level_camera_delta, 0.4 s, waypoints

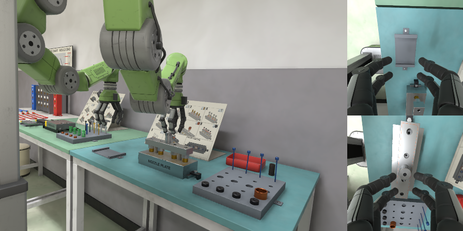R 7 161 886, 0 100 0, 52 0 85, 35, tips 18 -25 146, 18 26 147, -18 23 146, -18 -23 146. L -291 171 1044, 0 100 0, 63 0 78, 54, tips 18 35 147, 18 -35 147, -18 -35 147, -18 35 146. Base. Camera 299, 1 12 99, 100 -6 0

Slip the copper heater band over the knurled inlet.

R586489424500451500507t500496500i500503500m500506501r500494500 L500500500500500500501t500500500i500500500m500500500r500500500
